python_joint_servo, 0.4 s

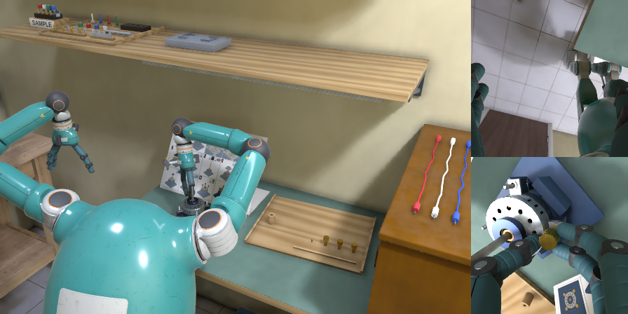R joints 130 44 -79 91 -60 104 -134, 433 -43 977, -26 -16 -95, 81 50 -30, 12, tips 0 -16 146, 12 16 148, -12 10 147. L joints 127 109 -57 122 -51 115 -37, 320 341 1095, 0 0 -100, 0 -100 0, 126, tips 0 75 145, 12 -74 147, -12 -74 147. Torso joints 378. Camera -834 -500 1815, 86 20 -46, 22 -98 0
right.servo_j([2.272, 0.763, -1.385, 1.582, -1.048, 1.820, -2.338])
right.gripper.move(0.012)
right.move_thumb(0.000, -0.016, 0.146)
right.move_index(0.012, 0.016, 0.148)
right.move_middle(-0.012, 0.010, 0.147)
left.servo_j([2.216, 1.903, -0.988, 2.125, -0.898, 2.006, -0.653])
left.gripper.move(0.126)
left.move_thumb(0.000, 0.075, 0.145)
left.move_index(0.012, -0.074, 0.147)
left.move_middle(-0.012, -0.074, 0.147)
torso.move(0.378)

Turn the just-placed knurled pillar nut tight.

right.servo_j([2.313, 0.766, -1.442, 1.583, -1.016, 1.790, -2.109])
right.gripper.move(0.000)
right.move_thumb(0.000, -0.009, 0.142)
right.move_index(0.012, 0.007, 0.145)
right.move_middle(-0.012, 0.003, 0.144)
left.servo_j([2.217, 1.903, -0.987, 2.124, -0.897, 2.008, -0.651])
